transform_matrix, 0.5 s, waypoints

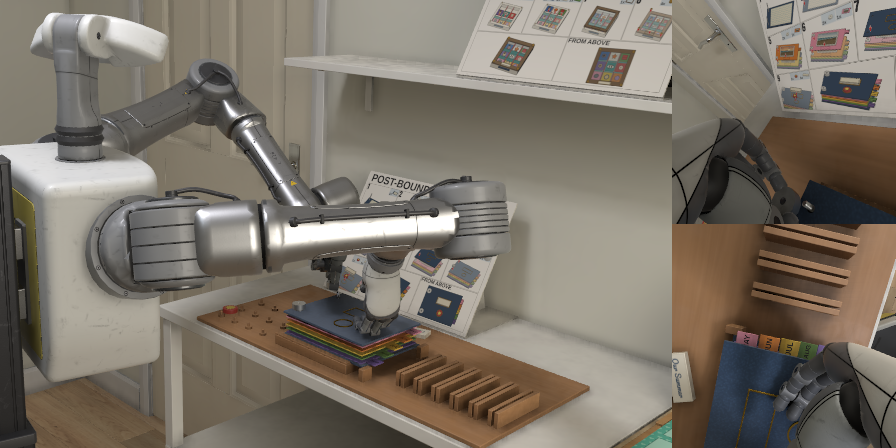R 604 60 120, 19 88 -44, -10 -43 -90, 39, tips 14 23 134, 25 78 136, 6 78 135, -11 79 131. L 622 217 104, 0 0 -100, -40 -92 0, 11, tips 17 -31 121, 19 -69 123, 7 -49 68, -11 -47 60. Base. Camera -328 -1236 697, 53 81 -26, 84 -54 3
right matrix: 0.976 -0.095 0.194 0.604 -0.216 -0.428 0.877 0.060 0.000 -0.899 -0.439 0.120; gripper: 0.039; thumb: 0.014 0.023 0.134; index: 0.025 0.078 0.136; middle: 0.006 0.078 0.135; ring: -0.011 0.079 0.131
left matrix: 0.916 -0.401 -0.002 0.622 -0.401 -0.916 0.005 0.217 -0.004 -0.004 -1.000 0.104; gripper: 0.011; thumb: 0.017 -0.031 0.121; index: 0.019 -0.069 0.123; middle: 0.007 -0.049 0.068; ring: -0.011 -0.047 0.060
base: 0.000 0.000 0.000

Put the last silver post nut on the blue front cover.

right matrix: 0.976 -0.093 0.195 0.604 -0.216 -0.423 0.880 0.059 0.000 -0.901 -0.434 0.113; gripper: 0.051; middle: 0.007 0.102 0.137; ring: -0.011 0.079 0.132
left matrix: 0.913 -0.407 -0.002 0.634 -0.407 -0.913 0.004 0.211 -0.003 -0.003 -1.000 0.101; gripper: 0.000; thumb: 0.016 -0.036 0.120; index: 0.019 -0.064 0.121; middle: 0.007 -0.048 0.068
